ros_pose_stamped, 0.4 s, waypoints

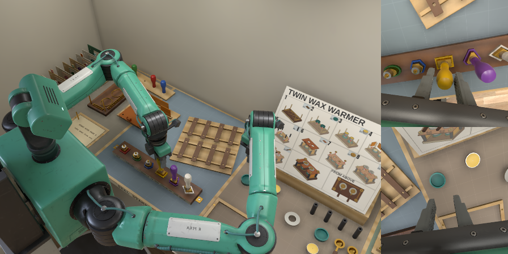R 603 -361 145, 0 0 -100, 0 -100 0, 32. L 391 -88 98, 1 0 -100, -21 -98 0, 35. Base. Camera -100 -763 1166, 47 49 -73, 71 -70 -1
right_pose: {position: {x: 0.6028, y: -0.3609, z: 0.1448}, orientation: {x: 1.000, y: 0.001, z: 0.000, w: 0.001}}
right_gripper: {position: 0.0317}
left_pose: {position: {x: 0.3911, y: -0.0876, z: 0.0978}, orientation: {x: 0.995, y: -0.104, z: 0.005, w: 0.000}}
left_gripper: {position: 0.0354}
base: {forward: 0.0000, left: 0.0000, turn_left: 0.000}

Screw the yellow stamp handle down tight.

right_pose: {position: {x: 0.6029, y: -0.3609, z: 0.1447}, orientation: {x: 1.000, y: 0.001, z: 0.000, w: 0.001}}
left_pose: {position: {x: 0.3912, y: -0.0878, z: 0.0980}, orientation: {x: 0.942, y: 0.335, z: 0.004, w: 0.001}}
base: {forward: 0.0001, left: 0.0001, turn_left: 0.000}
